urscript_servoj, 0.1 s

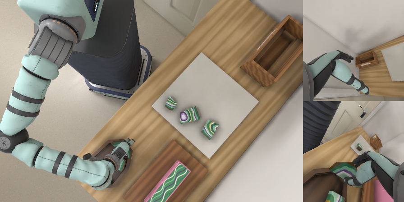R joints -35 70 24 101 134 -79 -53, 251 -496 90, 1 1 -100, 53 85 1, 37, tips 13 15 104, 18 65 105, 4 64 105. L joints 132 45 -86 86 128 -100 100, 477 14 499, 0 0 -100, -100 0 0, 81, tips 13 10 103, 18 -89 104, 3 -90 105. Torso joints 324. Base. Camera 356 -422 1041, -4 14 -99, 98 21 -1
servoj([-0.6026, 1.2165, 0.4167, 1.7705, 2.3340, -1.3847, -0.9300]) # right
rq_move(138) # right
set_thumb([0.013, 0.015, 0.104]) # right
set_index([0.018, 0.065, 0.105]) # right
set_middle([0.004, 0.064, 0.105]) # right
servoj([2.2953, 0.7871, -1.5010, 1.5076, 2.2319, -1.7445, 1.7515]) # left
rq_move(0) # left
set_thumb([0.013, 0.010, 0.103]) # left
set_index([0.018, -0.089, 0.104]) # left
set_middle([0.003, -0.090, 0.105]) # left
set_torso([0.324])
set_base([0.000, 0.000, 0.0000])

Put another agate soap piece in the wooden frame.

servoj([-0.6337, 1.1838, 0.4311, 1.7303, 2.3417, -1.4207, -0.9905]) # right
rq_move(184) # right
set_thumb([0.015, 0.029, 0.102]) # right
set_index([0.018, 0.056, 0.104]) # right
set_middle([0.004, 0.061, 0.104]) # right
servoj([2.2936, 0.7862, -1.5013, 1.5054, 2.2303, -1.7439, 1.7498]) # left
set_base([0.000, 0.000, 0.0003])
